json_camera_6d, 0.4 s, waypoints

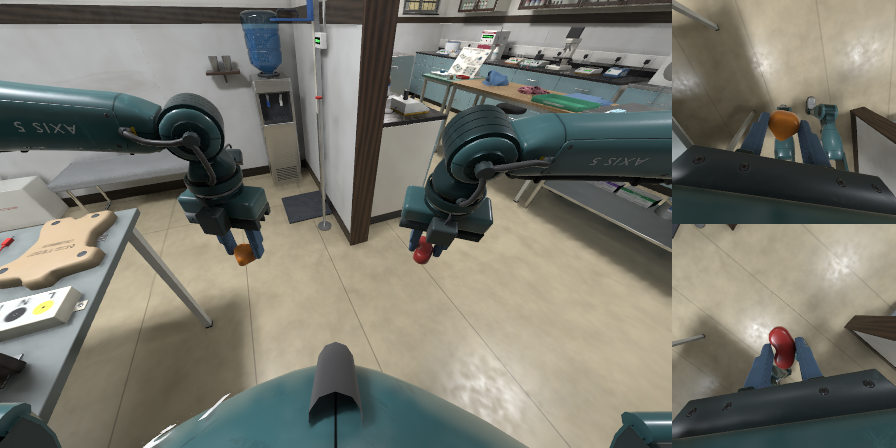R 160 40 402, 7 58 81, 95 21 -23, 31. L -162 44 397, 0 74 68, 99 11 -12, 41. Base. Head 0 42. Camera 492, 0 -74 -67
{"right": {"position": [0.160, 0.040, 0.402], "rotation": [0.299, -0.785, 0.542, 0.952, 0.206, -0.226], "gripper": 0.031}, "left": {"position": [-0.162, 0.044, 0.397], "rotation": [0.165, -0.667, 0.727, 0.986, 0.108, -0.124], "gripper": 0.041}, "base": [0.000, 0.000, 0.000], "head": [-0.001, 0.733]}

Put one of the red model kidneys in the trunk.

{"right": {"position": [0.160, 0.040, 0.403], "rotation": [0.298, -0.784, 0.544, 0.952, 0.204, -0.228], "gripper": 0.028}, "left": {"position": [-0.162, 0.043, 0.398], "rotation": [0.164, -0.666, 0.727, 0.986, 0.107, -0.125], "gripper": 0.038}, "base": [-0.065, 0.023, -0.093], "head": [-0.001, 0.733]}
